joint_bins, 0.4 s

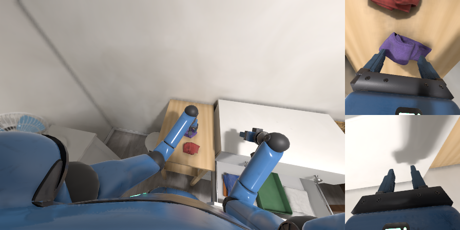R joints 23 5 129 13 -101 -16, 507 -342 456, 59 0 -81, 1 100 0, 44. L joints -26 25 86 -2 -104 22, 553 -9 344, 12 -1 -99, 6 100 -1, 88. Torso joints 697. Base. Head 11 52. Camera 104 15 1054, 61 12 -78, 20 -98 0

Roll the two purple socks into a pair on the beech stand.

128 128 128 128 128 128 118 119 129 121 103 127 125 146 128 128 128 128 128 128
